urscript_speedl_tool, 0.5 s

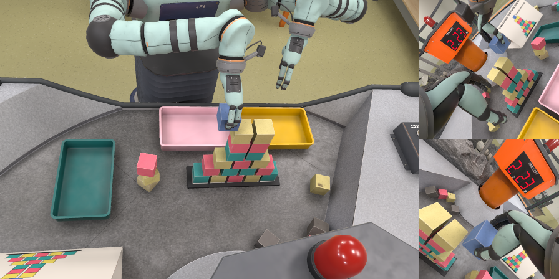R 136 662 496, -1 100 0, 9 0 -100, 45, tips 13 11 104, 18 68 105, 3 68 105. L 283 658 639, 0 100 -1, 19 1 98, 63, tips 13 -1 105, 18 -77 105, 4 -77 105. Base. Camera 1031, 11 84 53, 99 -13 0

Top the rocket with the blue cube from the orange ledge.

speedl(in_tool([0.147, -0.008, -0.016, 0.00, 0.00, 0.00]), a=5) # right
rq_move(161) # right
set_thumb([0.000, -0.005, 0.001]) # right
set_index([0.001, 0.003, 0.002]) # right
set_middle([0.000, 0.003, 0.000]) # right
speedl(in_tool([-0.044, 0.090, -0.016, 0.00, 0.00, 0.11]), a=5) # left
rq_move(57) # left
set_thumb([0.000, 0.000, 0.000]) # left
set_index([0.000, 0.000, 0.000]) # left
set_middle([0.000, 0.000, 0.000]) # left
set_base([0.000, 0.000, 0.000])
